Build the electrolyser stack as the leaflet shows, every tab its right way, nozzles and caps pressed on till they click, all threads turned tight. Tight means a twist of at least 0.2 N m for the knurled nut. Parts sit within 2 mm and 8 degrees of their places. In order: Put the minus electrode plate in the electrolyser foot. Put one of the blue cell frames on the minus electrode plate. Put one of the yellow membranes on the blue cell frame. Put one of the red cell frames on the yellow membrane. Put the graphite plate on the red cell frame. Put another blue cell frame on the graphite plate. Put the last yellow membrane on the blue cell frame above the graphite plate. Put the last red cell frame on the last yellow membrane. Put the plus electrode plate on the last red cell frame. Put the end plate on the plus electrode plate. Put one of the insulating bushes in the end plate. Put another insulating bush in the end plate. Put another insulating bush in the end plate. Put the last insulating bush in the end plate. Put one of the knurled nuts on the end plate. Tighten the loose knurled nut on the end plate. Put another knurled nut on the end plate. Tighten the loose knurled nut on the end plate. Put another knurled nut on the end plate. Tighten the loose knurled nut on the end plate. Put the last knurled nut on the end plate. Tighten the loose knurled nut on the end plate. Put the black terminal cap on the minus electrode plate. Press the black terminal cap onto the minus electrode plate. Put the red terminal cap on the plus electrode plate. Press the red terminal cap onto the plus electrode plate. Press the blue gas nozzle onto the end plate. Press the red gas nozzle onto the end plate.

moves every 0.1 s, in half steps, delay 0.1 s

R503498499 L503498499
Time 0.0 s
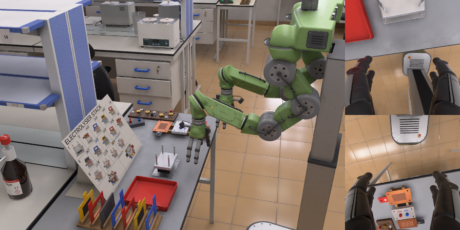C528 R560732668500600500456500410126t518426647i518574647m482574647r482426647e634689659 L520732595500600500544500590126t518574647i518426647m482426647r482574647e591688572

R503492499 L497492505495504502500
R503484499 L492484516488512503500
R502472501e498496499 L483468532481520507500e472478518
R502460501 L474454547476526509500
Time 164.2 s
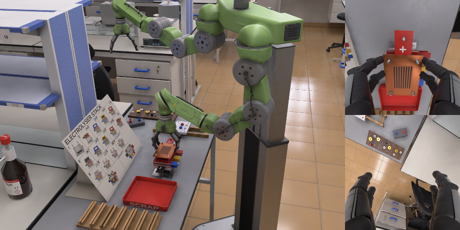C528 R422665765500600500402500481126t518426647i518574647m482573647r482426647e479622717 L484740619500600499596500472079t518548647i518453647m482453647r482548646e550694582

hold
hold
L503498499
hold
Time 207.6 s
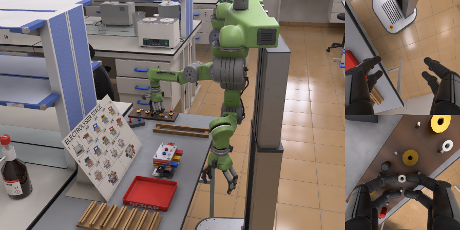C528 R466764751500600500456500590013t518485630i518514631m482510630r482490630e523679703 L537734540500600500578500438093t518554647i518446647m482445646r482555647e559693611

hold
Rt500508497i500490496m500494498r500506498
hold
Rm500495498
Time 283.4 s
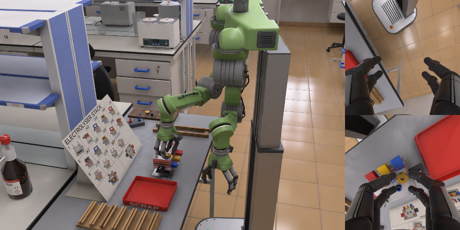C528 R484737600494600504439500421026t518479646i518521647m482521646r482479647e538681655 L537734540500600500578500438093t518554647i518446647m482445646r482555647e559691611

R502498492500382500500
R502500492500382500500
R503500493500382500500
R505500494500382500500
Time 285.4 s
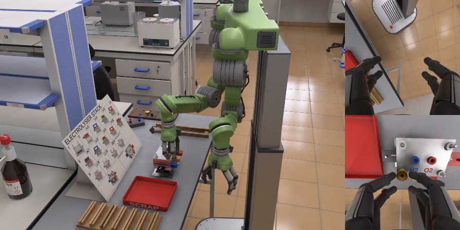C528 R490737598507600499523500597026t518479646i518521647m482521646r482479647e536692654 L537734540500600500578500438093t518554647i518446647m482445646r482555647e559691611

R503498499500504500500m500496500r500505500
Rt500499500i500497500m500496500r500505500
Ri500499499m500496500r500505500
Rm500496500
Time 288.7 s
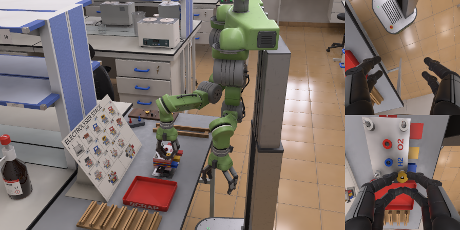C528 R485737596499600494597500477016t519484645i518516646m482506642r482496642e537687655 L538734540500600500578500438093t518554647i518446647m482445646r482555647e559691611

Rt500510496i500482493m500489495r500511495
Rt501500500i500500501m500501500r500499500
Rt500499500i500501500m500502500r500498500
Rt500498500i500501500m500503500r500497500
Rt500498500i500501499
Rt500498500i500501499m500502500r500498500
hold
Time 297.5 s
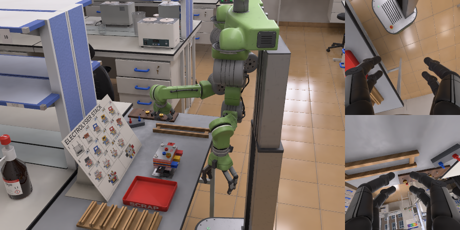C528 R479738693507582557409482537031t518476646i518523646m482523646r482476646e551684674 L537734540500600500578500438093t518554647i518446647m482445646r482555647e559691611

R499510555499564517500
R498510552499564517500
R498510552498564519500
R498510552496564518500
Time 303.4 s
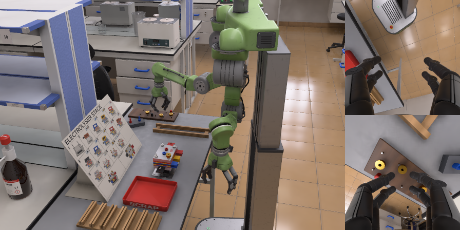C528 R471750741497600506407500462031t518476646i518523646m482523646r482476646e535691691 L537734540500600500578500438093t518554647i518446647m482445646r482555647e559691611

R503524497502514501500e501494498
R503528497500512500500e501504498 Le500494500
R503526499500506500500
R500520500
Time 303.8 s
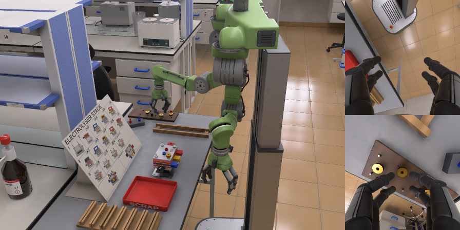C528 R472755741498600506405500469031t518476646i518523646m482523646r482476646e535690691 L537734540500600500578500438093t518554647i518446647m482445646r482555647e559690611

R501518498
R503510499
hold
hold
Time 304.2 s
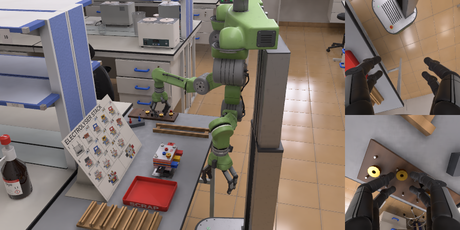C528 R472759741498600507405500469031t518476646i518523646m482523646r482476646e535691691 L537734540500600500578500438093t518554647i518446647m482445646r482555647e559690612

hold
R501498498t500505500i500495500m500495500r500505500
Rt500510500i500490500m500490500r500510500
Rt500505499i500492498m500492498r500509498
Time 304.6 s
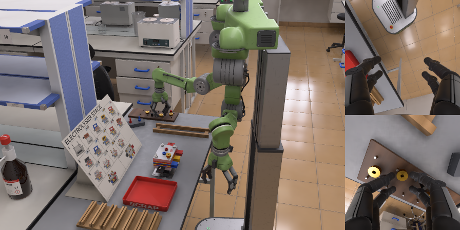C528 R472759741498600507405500469026t518479646i518521646m482521647r482478647e535691691 L537734540500600500578500438093t518554647i518446647m482445646r482555647e559690612

Rt500499500i500499500m500499500r500501500
Rm500498500r500503500
Rt500510497i500488496m500489497r500511497
Rt500520493i500474489m500476489r500524489
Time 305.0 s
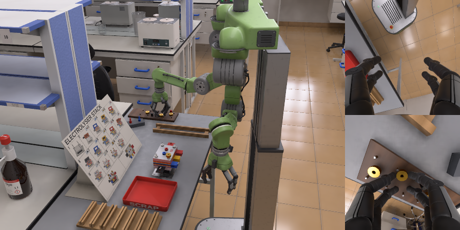C528 R472759741498600507405500469023t518480646i518519647m482516646r482484646e535691691 L537734540500600500578500438093t518554647i518446647m482445646r482555647e559690612

Rt500526488i500465481m500468482r500531482
Rm500477486r500522486
Rt501523490i500467483m500480489r500520489
Rt501521491i500469485m500482490r500519490
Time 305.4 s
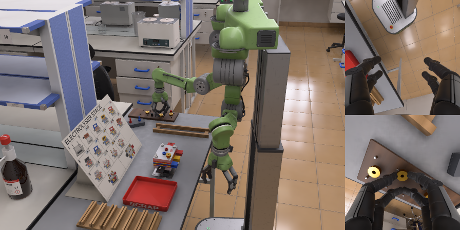C528 R472759741498600507405500469018t518483646i518517646m482505642r482495642e535692691 L537734540500600500578500438093t518554647i518446647m482445646r482555647e559690612

Rt500520491i500470486m500483491r500518491
Ri500471486m500484491r500517491
R501490498t500518492i500472487m500485492r500515492
R501476498i500473488m500486493r500514493
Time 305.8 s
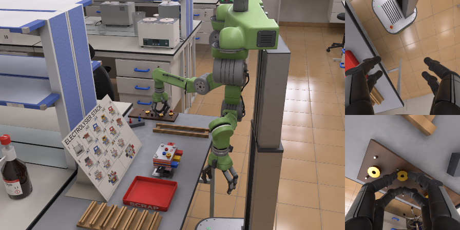C528 R472759741498600507405500469018t518483646i518517646m482505642r482495642e535692691 L537734540500600500578500438093t518554647i518446647m482445646r482555647e559690612

R500464496503496499500i500474488
R501456489504486495500t500517493
R498458479509470491500i500474489m500487493r500513493
R493464468512454488500
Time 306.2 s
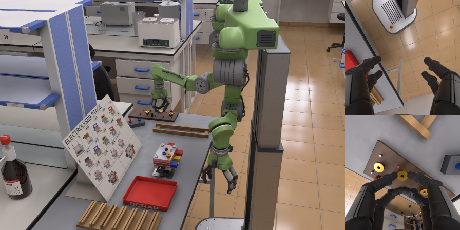C528 R471750739500599510409504459018t519483646i518517646m482505643r482494643e535689689 L537734540500600500578500438093t518554647i518446647m482445646r482555647e559690612

R491474458516444485500
R491478452515440483500
R491480447513438482500t500516493i500475489m500488494r500512494
R491480443510436483500
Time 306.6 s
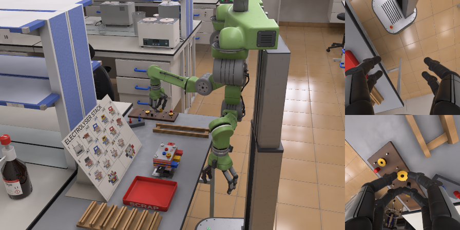C528 R469745730505597522436520426018t519483646i518517646m482505643r482494643e536690684 L537734540500600500578500438093t518554647i518446647m482445646r482555647e559690612

R494484438506436483500i501476489
R494484436503436484500i501476489
R495486434502436486500i501476489
R497488430501436487500i501476489
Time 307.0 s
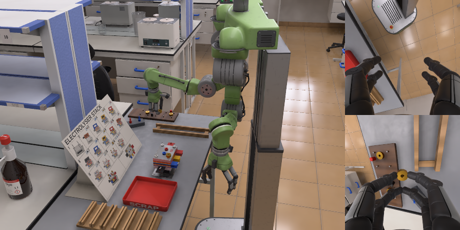C528 R467742716504596528480528406018t519483646i518517646m482505643r482494643e539690680 L537734540500600500578500438093t518554647i518446647m482445646r482555647e559690612

R499488427499436488500
R500488423498434490500
R503488422495434491500
R507488424494434493500
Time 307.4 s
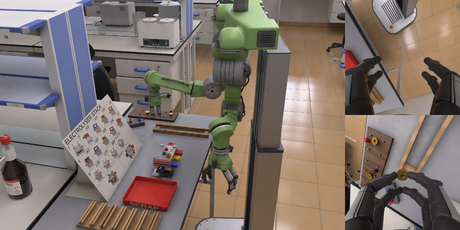C528 R467740702498596529523528407018t519483646i518517646m482505643r482494643e543691677 L537734540500600500578500438093t518554647i518446647m482445646r482555647e559690612

R507488422492436494500
R510488421492436494500
R511488419492434494500
R513488420491434496500
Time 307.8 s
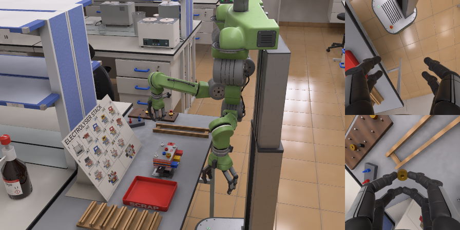C528 R469737683489597520569522431018t519483646i518517646m482505643r482494643e551691675 L537734540500600500578500438093t518554647i518446647m482445646r482555647e559690612

R515488421491434496500i501476489
R516488422492434494500i501476489
R518488422492434494500i501476489
R520488423492436494500i501476489
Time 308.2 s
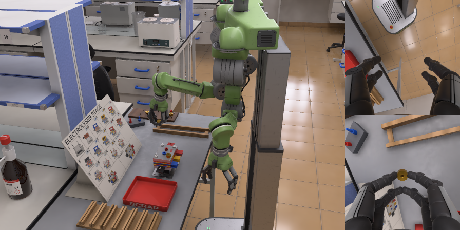C528 R471735668486598510593517466018t519483646i518517646m482505643r482494643e553691675 L538734540500600500578500438093t518554647i518446647m482445646r482555647e559690612

R522488424492436494500i501476489
R522488424492434494500i502476489
R521486426492434494500i502476489
R522486429494434495500i502476489
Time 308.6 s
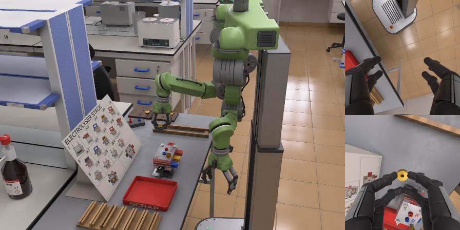C528 R476732651488599499598512513018t519483646i518517646m482505643r482494643e554691675 L537734540500600500578500438093t518554647i518446647m482445646r482555647e559690612

R523490431494434493500i502476489
R521492435494434493500i502476489
R520492439497436492500i502476489
R519492440499436493500i502476489
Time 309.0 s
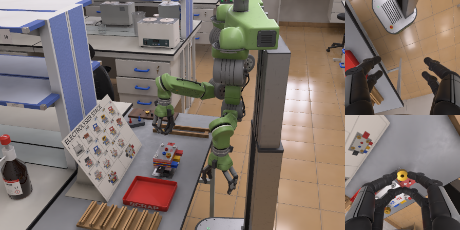C528 R481730635496600491578509562018t519483646i518517646m482505643r482494643e550690672 L537734540500600500578500438093t518554647i518446647m482445646r482555647e559690612

R516498446502434492500i502476489
R514502451506436492500i502476489
R510504460507446494500i502476489
R506504472506458496500i502476489
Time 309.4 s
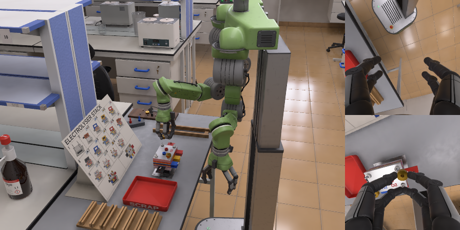C528 R484730626504600495546503589018t519483646i518517646m482505643r482494643e545688669 L537734540500600500578500438093t518554647i518446647m482445646r482555647e559690612

R502502486503474497500i502476489
R503500495i502476489
Ri502476489
Ri502476489
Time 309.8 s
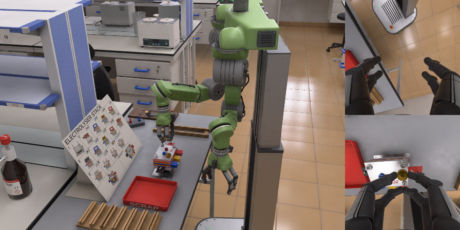C528 R484731623506600498532500595018t519483646i518517646m482505643r482494643e542688666 L537734540500600500578500438093t518554647i518446647m482445646r482555647e559690612

Ri502476489
Rt500516494i502476489
Ri503476489
R499500502i503476489
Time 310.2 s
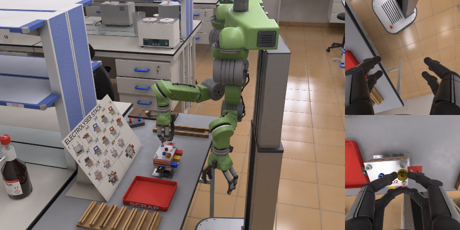C528 R484731623506600497532500595018t519483646i518517646m482505643r482494643e542688666 L537734540500600500578500438093t518554647i518446647m482445646r482555647e559690612

Ri503476489r500511494
Ri503477490m500489495r500511495
Rt499515494i503478491
Ri503478491m500490495r500510495
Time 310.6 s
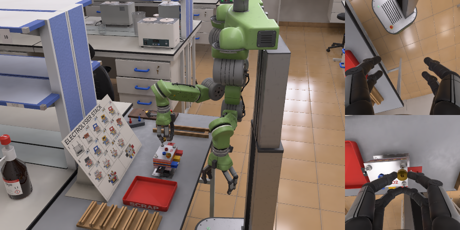C528 R484731623506600497532500595018t518483647i518517646m482505643r482494643e542688666 L537734540500600500578500438093t518554647i518446647m482445646r482555647e559690612

R501500503i503478491 Le501488503
R493504506i503479491
R486510507i503479491m500491495r500509495
R491516505t501514494i503479491
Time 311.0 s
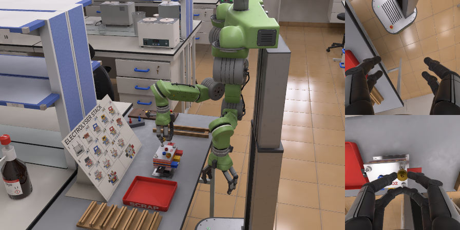C528 R483732624506600498532500595018t517483647i518517646m482505643r482494643e542688666 L537734540500600500578500438093t518554647i518446647m482445646r482555647e559688612

R497516503i503479491
R499514502t501515494i503478491r500510496
R502512501i503477490m500489495r500511495
R502508501t500516493i503477490
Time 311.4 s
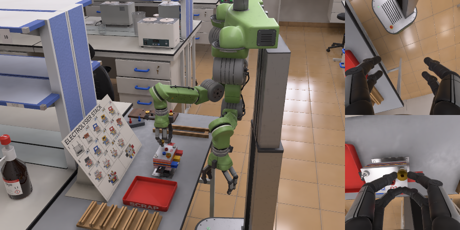C528 R482735624506600497532500595018t518483647i518517646m482505643r482494643e541690666 L537734540500600500578500438093t518554647i518446647m482445646r482555647e559688612

Ri503477490
R502500501i503478491
Rt500515494i503478491
R502500501500502500500i503478491m500490495r500510495
R501500498500516500500i503478491
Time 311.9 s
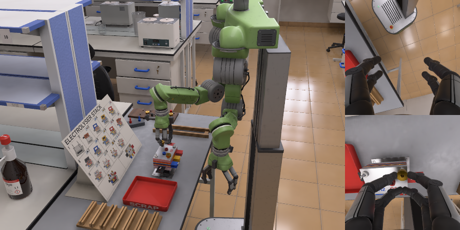C528 R482736624506600497532500595018t518483646i518517646m482505643r482494643e541690666 L537734540500600500578500438093t518554647i518446647m482445646r482555647e559688612

R500500496500538500500i503478491
R496500494500572500500i503478491
R492500490500602500500i503478491
R489500490500616500500i503478491
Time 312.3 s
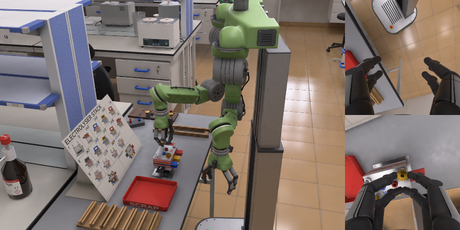C528 R481736623505600495565500576018t518483647i518517646m482505643r482494643e542688666 L537734540500600500578500438093t518554647i518446647m482445646r482555647e559688612

R487500494500618500500i503478491
R486500498500618500500i503478491
R484500501500620500500i503478491
R485500504499620502500i503478491
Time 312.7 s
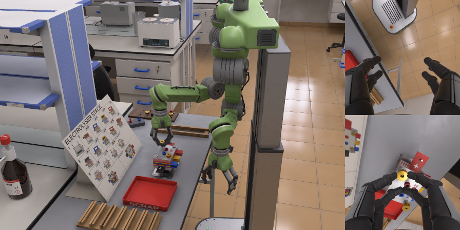C528 R478736621501600494600500510018t518483646i518517646m482505643r482494643e542686666 L537734540500600500578500438093t518554647i518446647m482445646r482555647e559688612

R485500509501620503500i503478491
R488500512500620500500i503478491
R489500515500618500500i503478491
R492500516499618502500i503478491
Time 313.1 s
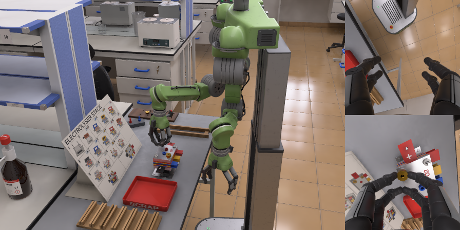C528 R475736623495600496570501429018t518483646i518517647m482505643r482494643e542683666 L538734540500600500578500438093t518554647i518446647m482445646r482555647e559688612

R496500518499620502500t500514494i503478491
R501500518500620500500i503478491e500496500
R502500519500618500500i503479491e498500499
R507500519500618500500i503478491e498504499
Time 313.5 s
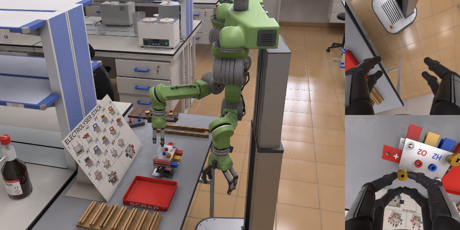C528 R474736626493600501490500400018t518483646i518518647m482505643r482494643e542680667 L538734540500600500578500438093t518554647i518446647m482445646r482555647e559689612

R510500516502620501500i503478491e500504500
R514502513502620501500i503478491e498500499
R515500511500620500500i503478491e500498500
R516500508500620500500i503478491e500498500
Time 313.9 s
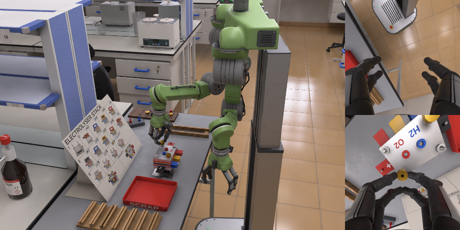C528 R476736629497600507412501453018t518483646i518518647m482505643r482494643e542680667 L537734540500600500578500438093t518554647i518446647m482445646r482555647e559689612

R518500504500620500500i503478490e500498500
R518502499500618500500i503477490e502498501
R517502497500620500500i503477490e500502500
R516500494500620500500t500515494i503478491e500502500
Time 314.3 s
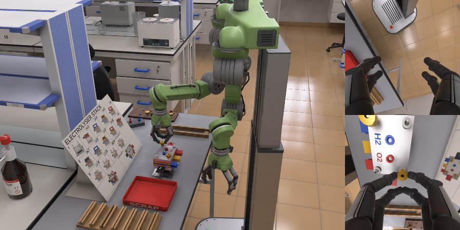C528 R479736630502600507404500527018t518483646i518517646m482505643r482494643e542680667 L537734540500600500578500438093t518554647i518446647m482445646r482555647e559689612

R513500491500620500500i503477491m500489495r500511495e500500500
R510500487500620500500t500516493i503477490e500494500
R509500486500612500500i503477490e500498500
R506502492500570500500i503478490
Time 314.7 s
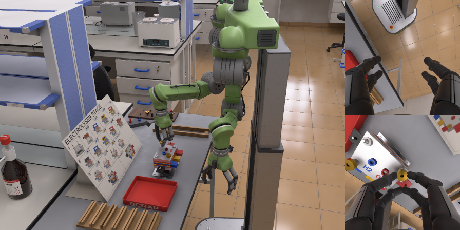C528 R482736627506600503460500592018t518483647i518517646m482505643r482494643e543680667 L537734540500600500578500438093t518554647i518446647m482445646r482555647e559688612

R503500497500526500500i503478491
R502500501i503478491
Ri503478491
Rt500512495i502483493m500492496r500508496
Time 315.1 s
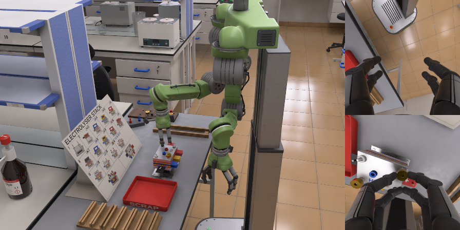C528 R482736626507600500490500600018t518483646i518517646m482505643r482494643e543680667 L537734540500600500578500438093t518554647i518446647m482445646r482555647e559688612

R503500503500494500500t500504499i501494498m500497499r500503499
R503500503502488501500t500499500i500501500m500501500r500499500
R502500505503476499500t500499500m500501500r500499500
R499500506501460498500t500499500i500502500m500502500r500498500
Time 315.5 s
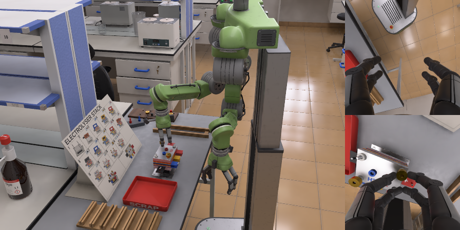C528 R482736626507600502484499599021t518481647i518518647m482507643r482493643e543680667 L537734540500600500578500438093t518554647i518446647m482445646r482555647e559688612

R491500505498428499500t500499500i500502500m500502500r500498500
R485500504500398500500t500498500i500503500m500503500r500497500e490522493 Le500498500
R485498504500382500500
R489498504500378500500t500500499i500501500m500508502r500493502
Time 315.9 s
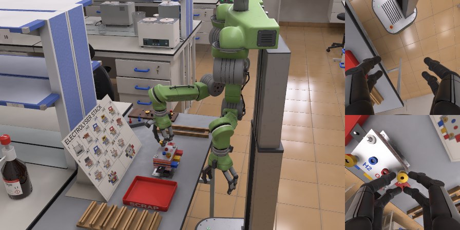C528 R480736628505600505432500573026t518479647i518521647m482509643r482490643e541682666 L538734540500600500578500438093t518554647i518446647m482445646r482555647e559688612

R492498503500378500500m500509502r500492502
R493500501500380500500t500501500m500509502r500492502
R493500501500380500500m500506502r500494502
R492500498500378500500
